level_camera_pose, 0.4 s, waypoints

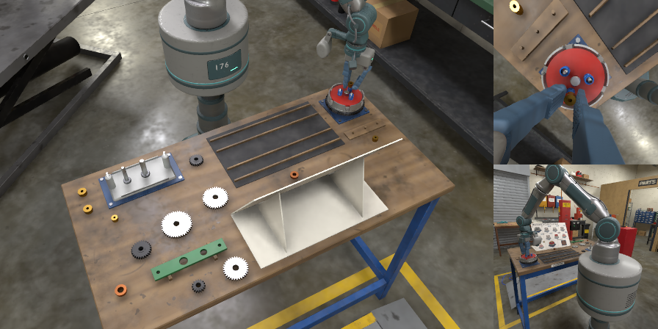R 337 999 1193, 0 100 0, -86 0 51, 18. Base. Camera 1084, -1 77 64, 100 1 0
R584750548500600500414500551018 B500500500

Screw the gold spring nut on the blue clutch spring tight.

R586750549500600500493500600000
